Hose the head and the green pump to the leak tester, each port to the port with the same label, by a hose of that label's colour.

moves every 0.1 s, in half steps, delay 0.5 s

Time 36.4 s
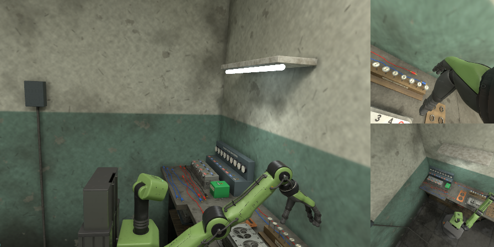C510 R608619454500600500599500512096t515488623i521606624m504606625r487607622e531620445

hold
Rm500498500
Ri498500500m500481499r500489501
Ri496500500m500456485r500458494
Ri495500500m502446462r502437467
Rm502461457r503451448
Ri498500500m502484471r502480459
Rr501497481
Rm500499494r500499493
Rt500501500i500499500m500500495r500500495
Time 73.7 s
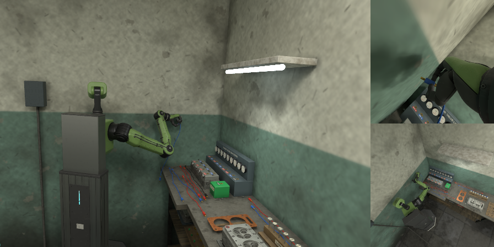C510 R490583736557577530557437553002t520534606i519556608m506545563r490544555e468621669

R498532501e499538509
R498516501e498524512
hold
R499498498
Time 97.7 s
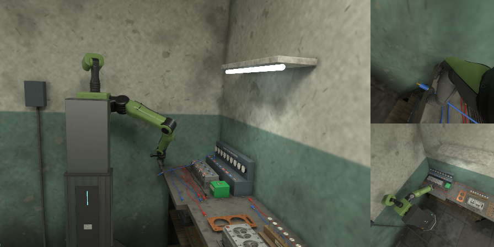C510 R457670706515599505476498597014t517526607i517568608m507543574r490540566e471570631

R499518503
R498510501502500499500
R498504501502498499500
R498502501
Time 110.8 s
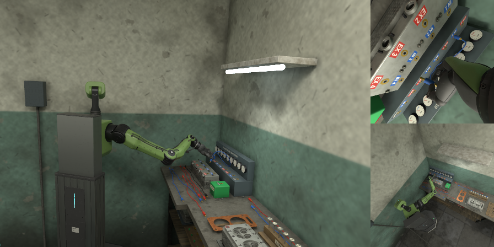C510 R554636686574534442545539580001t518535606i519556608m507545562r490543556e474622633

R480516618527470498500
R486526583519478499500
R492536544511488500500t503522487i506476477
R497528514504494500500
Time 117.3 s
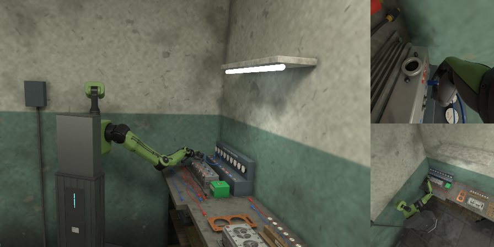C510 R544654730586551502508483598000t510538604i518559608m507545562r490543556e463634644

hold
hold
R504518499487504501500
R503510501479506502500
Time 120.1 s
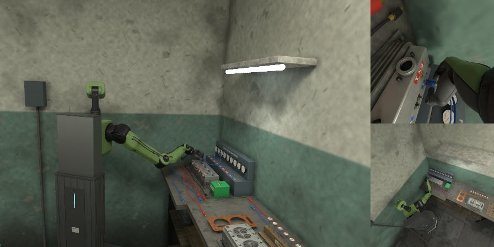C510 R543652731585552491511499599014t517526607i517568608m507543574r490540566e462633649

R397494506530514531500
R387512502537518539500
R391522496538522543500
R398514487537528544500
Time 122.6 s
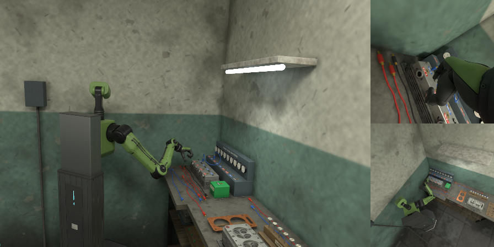C510 R517649705546589494566471570014t517526607i517568608m507543574r490540566e461644625

hold
R496502501503500501500
R480506510509504507500
R458512519519508514500
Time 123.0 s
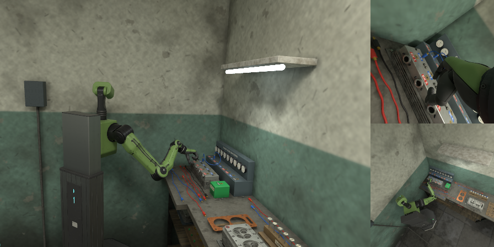C510 R523649698545589491570471566014t517526607i517568608m507543574r490540566e461644623

R436524528529514523500
R419534530536518531500
R408534534538520537500
R404528536534520538500
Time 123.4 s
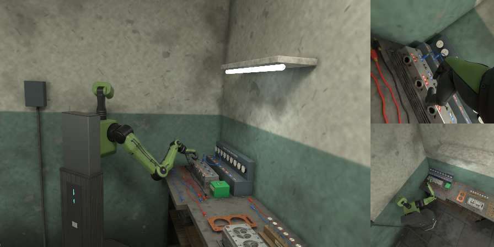C510 R522649698544589493570471565014t517526607i517568608m507543574r490540566e461645623

R403522538533518539500
R402518541533518539500
R406528539532516537500
R414540534528514534500
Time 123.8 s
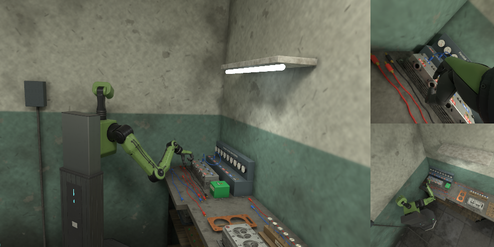C510 R508655704528596509581472551014t517526607i517568608m507543574r490540566e453651625

R442546523518508525500
R472540511510504513500
R491526504
R496514500
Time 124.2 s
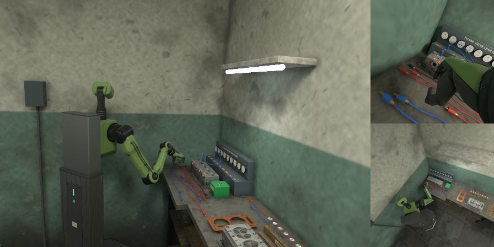C510 R487659713504595530593485534014t517526607i517568608m507543574r490540566e441658630

hold
hold
hold
R492504518501498504500
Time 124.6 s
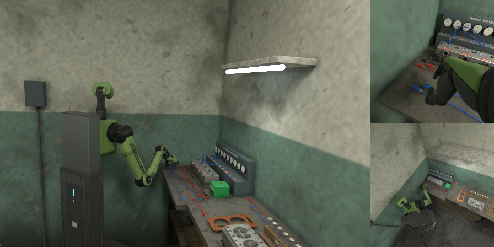C510 R477667717493591541596496527014t517526607i517568608m507543574r490540566e433661629

R483512533502496506500
R477526539503494507500
R479538534501494508500
R487534522
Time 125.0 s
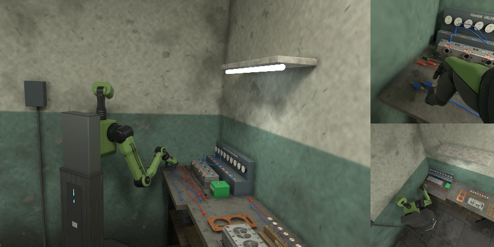C510 R476668717492591541596496528014t517526607i517568608m507543574r490540566e433662629

R493522509501498502500
R490512497
R484506493501498502500
R480506493
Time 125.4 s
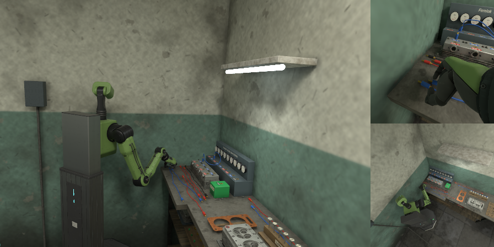C510 R472673724486590542595500531014t517526607i517568608m507543574r490540566e429662634

R481504495501498502500
R481506495501498502500
R481510495
R486512497499500503500r500500501
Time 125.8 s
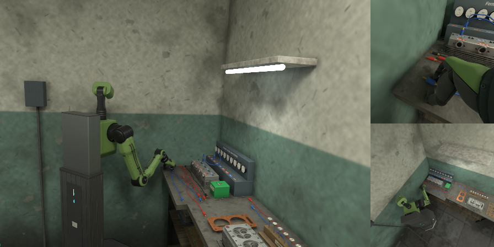C510 R470676724485589542595501532014t517526607i517567608m507543574r490540566e427663634

R493512498499500503500
R496514500i500499500m499501500
hold
Rr500500499
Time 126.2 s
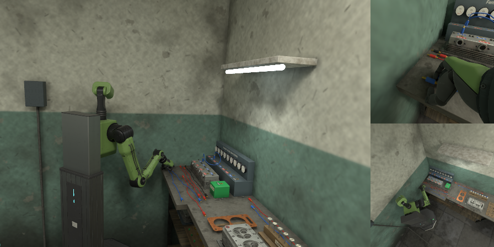C510 R467676723483589543594501534014t517526607i517568608m507543574r490540566e424664632

Rm500500501
hold
Ri499499500
hold
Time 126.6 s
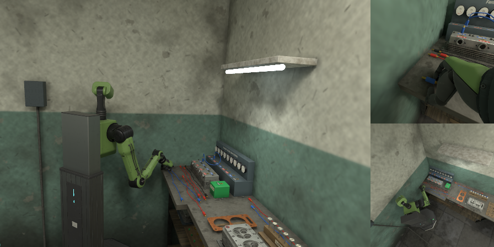C510 R466676723484589543594501534014t517526607i518568608m506544574r490540567e423664631

R494514502
R493514503t500504500i500496500
Rt500505500
Ri500501500
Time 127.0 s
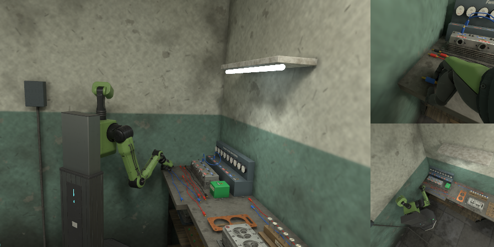C510 R466676723484589543594501534014t517526607i518568608m506543574r490540566e423664631

hold
Rt500501500
Rt500501500i499501501
Rt500502500
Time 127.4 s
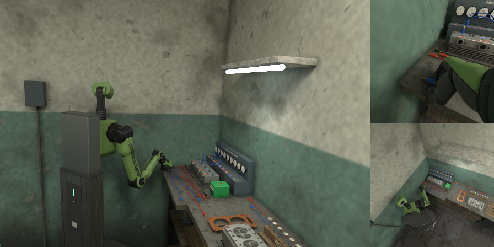C510 R466676723483589543594501534010t517529607i517566608m506543574r490540566e423664632

Rt500502500
Rt500502500
hold
Rt500501500
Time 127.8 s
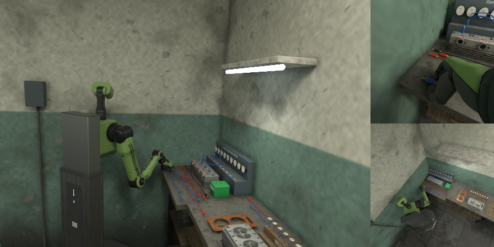C510 R466676723483589543594501534008t517532607i518567607m506544575r490540566e423664631

Rt500501500
Rt500499500
Rt501503497i501495498m500500498r500500499
Rt502512492i503486494m500500497r500500497
Rt503520487i504479489m500500497
Rt502520488i503480489m501500497r500500497
Rt502521487m501500497r500500497
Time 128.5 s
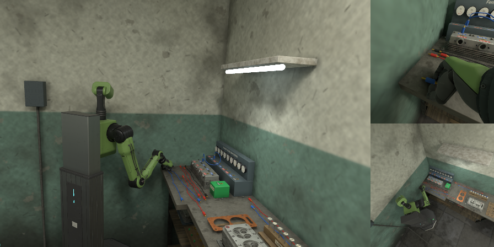C510 R466676723483589543594501534006t517534607i518567607m506544575r490540566e423664632

Rt503522485i503480489m500500497
R497512503497500503500t504523482i502484493m500500497r500500497
Rt503519486i501489499m500500497
Rt503520485m500500497r500501497
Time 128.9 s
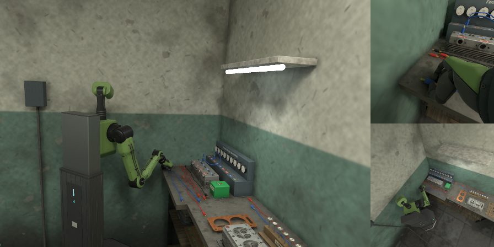C510 R466676723483589543594501534001t518537605i519562605m506543571r490540562e423664632

Rt503521484i501488499
Rt504523482i502488499m500501498
Rt504523481i502488497r500501499
Rt502517488i500495501m500500501r500501501
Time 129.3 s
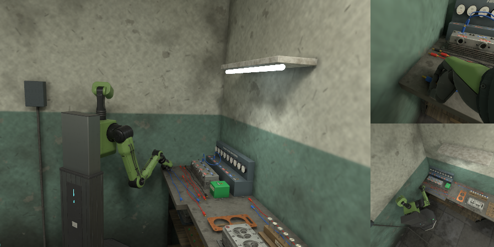C510 R466677723483589542594502534000t518541605i521552598m506543566r490540559e423664632

Rt500498497i498511507m500500504r500499505
Rt497481501i496525509m500498508r500497507
Rt498476501i496526509m500500508r500498507
Ri495528508m500501507r500500505
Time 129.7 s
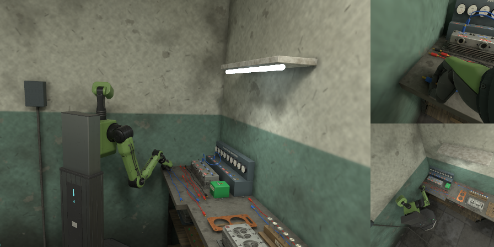C510 R465677723482589543594502534000t518541607i521549598m506544563r490541557e423664632

Ri495521505m500501503
Rt500497499i495517505r500501501
hold
Ri497506503
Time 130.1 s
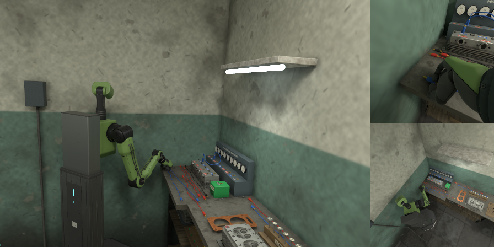C510 R465676723483589543594502534013t516525608i519566603m506542571r490539564e423664632

Ri498502502
Ri499497501
Ri499496501
Ri499494501
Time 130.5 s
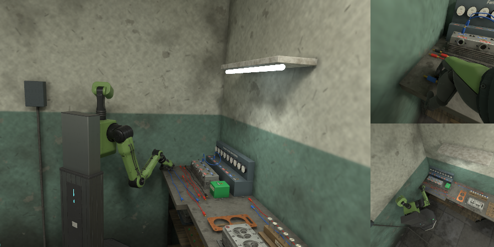C510 R465676724483589543594501535032t516517607i515585607m506543574r490540566e423664632

Ri500494500
Ri500494500
Ri500495500
R498504501t501503500i501493500
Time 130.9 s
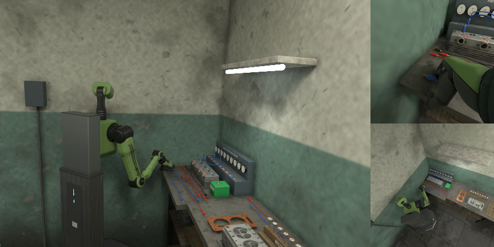C510 R466677723483589542594502534033t516516607i515585608m506543574r490540566e423664632

R498490501t502510500i502488500
R500472500t501506499i501495498m500500499r500500499
R503454492499502498500t501516495i502486494m500500497r500500497
R508452482499502496500t502523490i504480489
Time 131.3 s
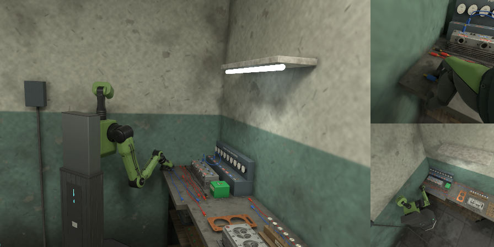C510 R466677723482589542594502534030t516516607i516579608m506543574r490540566e423664632

R508462476499504496500t500497501i500500502m500500502r500500501
R506476478499504496500t499490504i498506505m500500503
R503488486499502498500t499489504i497511506
Rt500497502
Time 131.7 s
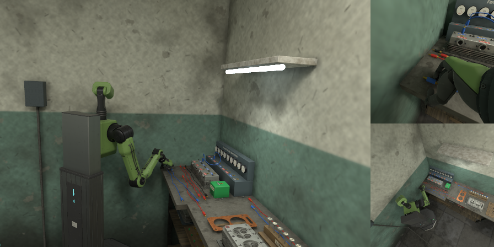C510 R466672723483589542594502534014t517527605i517568606m506543573r490540565e424664633

hold
hold
B500500503
B500500509
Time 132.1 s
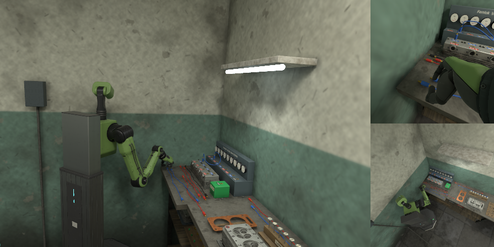C510 R467667719486590541595500532012t517527606i518566607m506543574r490540566e427663632

B500500514
hold
hold
R500500500
hold
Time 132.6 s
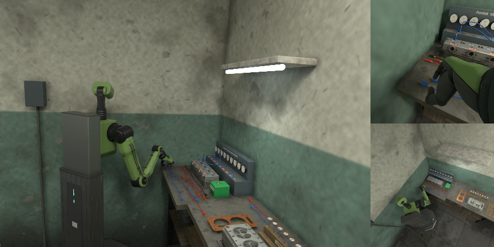C510 R467667719486590541595500532014t517527607i517568608m506543574r490540566e427663632

hold
hold
R509494494497502499500
R518488486494504496500
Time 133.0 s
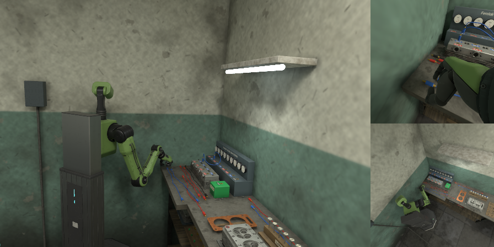C510 R465667722485590541594500534014t517527607i517568608m506543574r490540566e427663634

R519486471498504494500
R510494460502504493500
R502510467
R498522484
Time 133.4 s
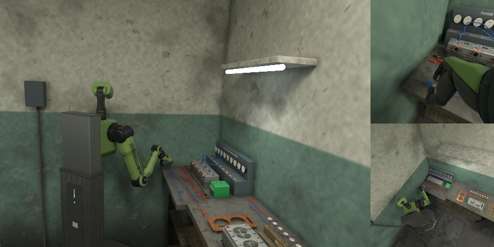C510 R465666721485590541594500534014t517527607i517568608m506543574r490540566e428663634

R499520496
R500512500
hold
hold
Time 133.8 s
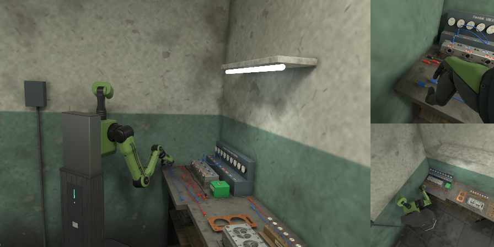C510 R468665715490591541595497531014t517527607i517568608m506543574r490540566e431663627

hold
R502504521501500502500
R501510540502498506500
R500524549502496506500
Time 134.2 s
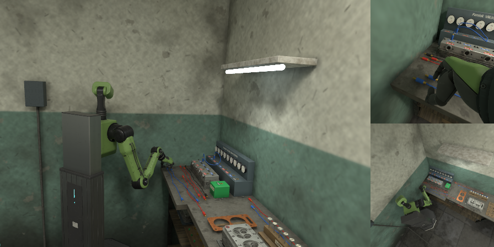C510 R468668714490591540595497531014t517527607i517568608m506543574r490540566e430663625

R500534543502496506500
R499534524
R497524510
R493512498501498502500
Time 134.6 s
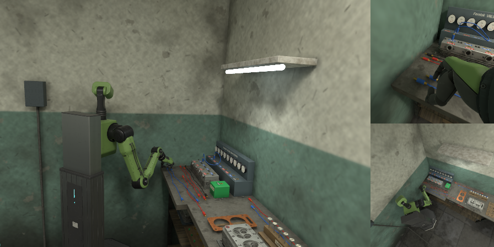C510 R468669718488590541595498532014t517527607i517568608m506543574r490540566e429663629

R487504494
R484504493
R485506495501498502500
R488508498
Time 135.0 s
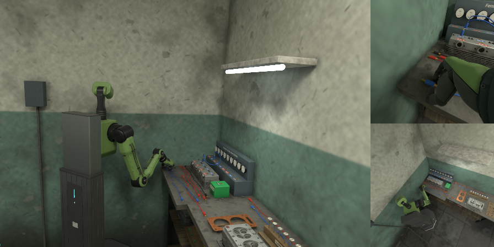C510 R467675724485590541594501534014t517527607i517568608m506543574r490540566e426664632

R493508498
hold
R500504500
R500502500
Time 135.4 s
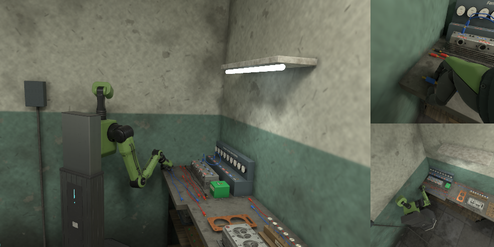C510 R465676723483589542594501535014t517527607i517568608m506543574r490540566e424664631

hold
hold
Rt500505499i500496500
Ri500495500
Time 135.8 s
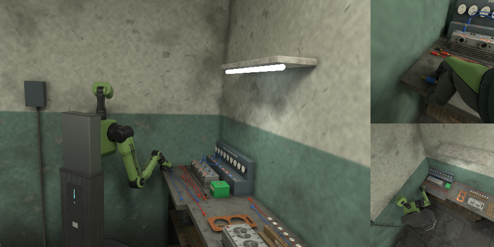C510 R464678723483589542594502535014t517527607i517568608m506543574r490540566e424665630

Ri501495500
Ri501495500
Ri500495500
Rt500501500i500495500
Rt500503500i500495500
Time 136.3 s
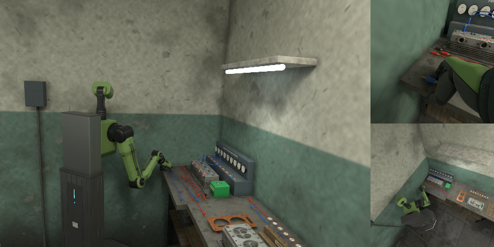C510 R464678723483589542594502535010t517529606i517566608m506543574r490540566e424665630

Ri500499500
Rt502508496i502492495m500500498r500500499
Rt503517490i504483488m500500497r500500497
Rt503523484i505477482m500500497
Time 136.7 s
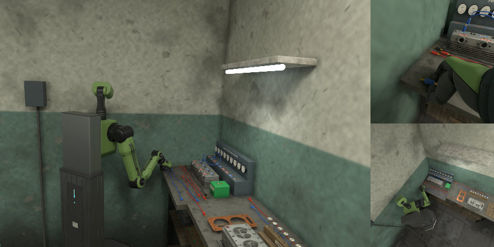C510 R464678723483589542594502535005t517532606i518560608m506543574r490540566e424665630

Rt503522486i505478484m500500497r500500497
Rt502520488i504480487m500500497r500500497
Rt502516491i504483490m500500497
Rt501511494i503487492m500500497r500500497
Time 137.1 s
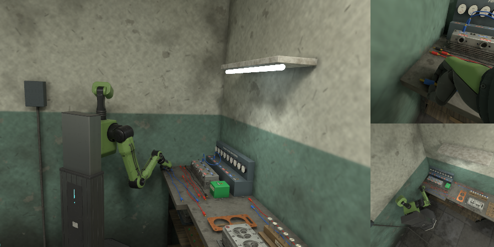C510 R464678723483589542594502535001t518534606i519558607m507543573r490540565e424665630

R500498500t501510494i503488493m500500497
R500492500m500500497r500501497
R503482501
R513466506499500496500m500500497r500501498
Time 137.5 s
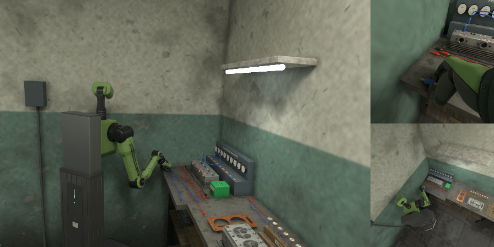C510 R464678723483589542594502535000t518535606i519558608m507544569r490540561e424665630

R524446512498498490500
R534418521497490482500
R538396526493482472500t504511494m500502499r500502499
R539384523490476465500
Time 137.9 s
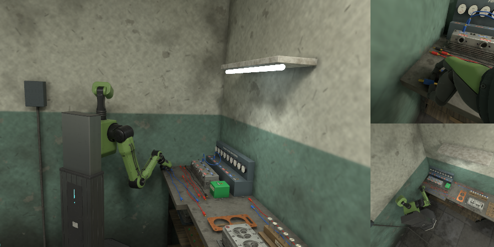C510 R464677723483589542594502535000t517535606i525556607m507544565r490541558e424664631

R535382518486472460500
R535380512482468455500
R537384507479468452500t505512493i495489493
R543392500475470452500
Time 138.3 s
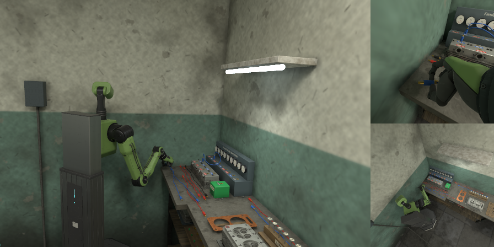C510 R470664726490591540592494539000t516535606i526556607m507544563r490542556e432661639

R552404490467474455500
R572432476459482462500
R593462463454492471500t504513492i498487492
R606496454455502483500t504516491i499485491
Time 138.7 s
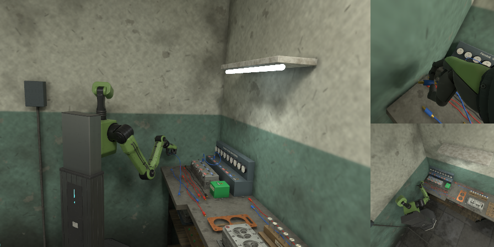C510 R478640729510595530577474558001t516535606i526556607m507546562r490544555e442652652

R609518450459510495500t504518489i500483489
R606534447465514499500t503520487i502481487
R605538445470514499500t503522486i504480486
R605538445473510496500t503524484i505478484
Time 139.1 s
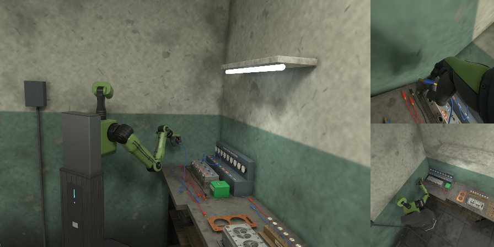C510 R491623725534594510558471576001t518535606i523557608m507546562r490544555e453641658

R608534447476508494500
R609530448479502491500
R612524451480498487500
R611516454480490482500
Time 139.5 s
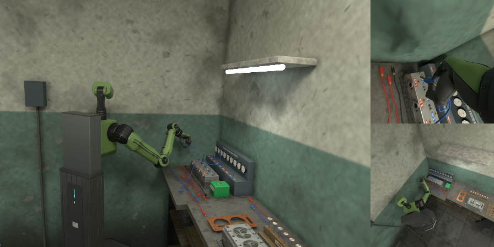C510 R513627714537591481562491578001t521535605i519557608m507546562r490544555e463634654

R612510458480484478500
R613508460479480474500
R614506461477476470500
R612506462475472465500t500523485
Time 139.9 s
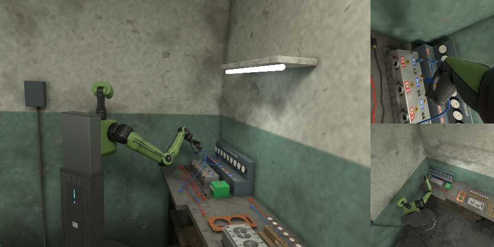C510 R536633702539585464565502576001t522536605i518557608m507546562r490544555e470628648

R606512464476470462500
R576524474482476471500
R541530488489484483500
R513522499494492491500
